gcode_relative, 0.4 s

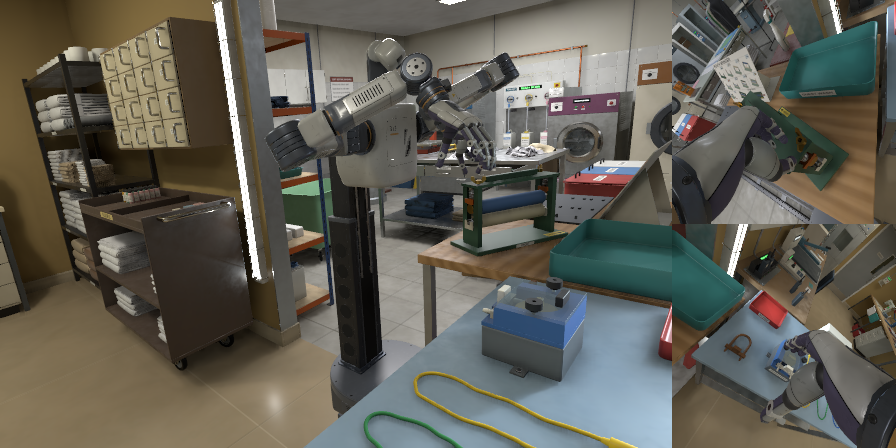R 518 -339 325, 0 0 -100, 100 0 0, 96, tips 15 -12 123, 21 106 124, 4 106 125, -13 107 122, -28 104 102. L 386 -9 257, 0 0 -100, -77 -64 0, 12, tips 15 -28 124, 15 -66 125, 7 -43 74, -10 -40 66, -22 -39 59. Base. Camera 912 -1178 444, -66 70 -26, 74 67 -8

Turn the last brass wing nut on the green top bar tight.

T2 G91 G1 X9.6 Y-3.8 Z-15.6 A0.0 B0.0 C0.0 S25.6
T2 M100 (thumb) 0.0 4.0 0.0
T2 M100 (index) 0.0 -4.0 0.0
